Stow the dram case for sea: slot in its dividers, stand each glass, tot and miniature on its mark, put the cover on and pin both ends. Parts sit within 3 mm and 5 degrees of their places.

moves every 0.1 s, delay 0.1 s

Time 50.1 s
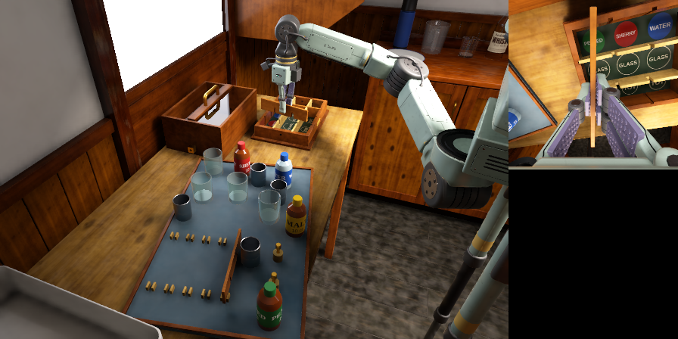C537 R525638518500600499555501584005e607603491

R519513546501489500500
R515513539501490500500
R510511525501493500500
R505510513
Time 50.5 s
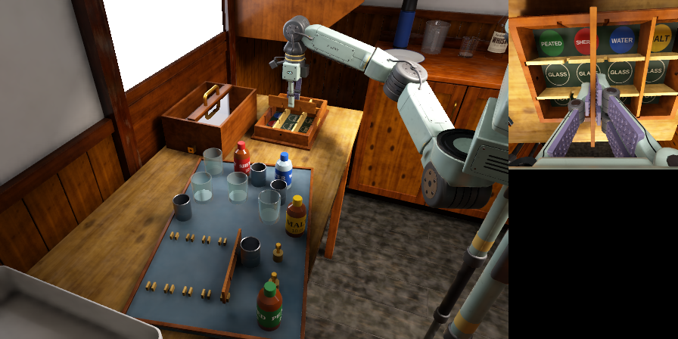C537 R534643538500600499541501591005e607607492

R501505504501499500500
hold
hold
R500500500
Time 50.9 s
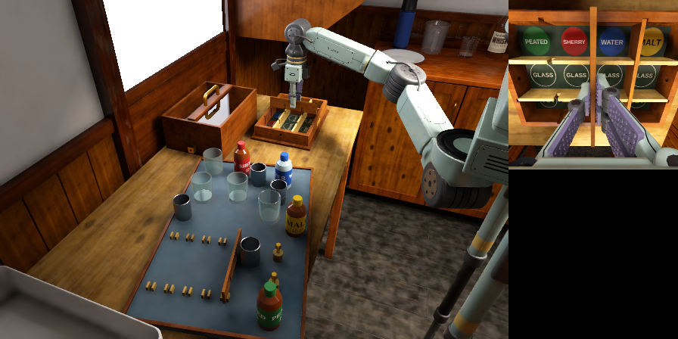C537 R535646541500600500538500593005e607608492

hold
R500501500499500498500
R500502499499500497500
R500503499
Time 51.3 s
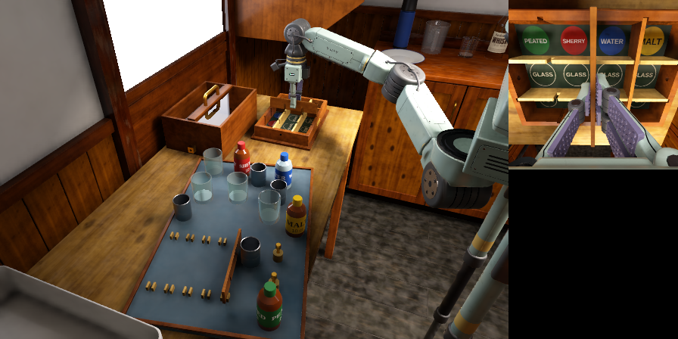C537 R535646541502600499538500593005e606608492

R500504500500500499500
R499504501
R498504500
R499504500
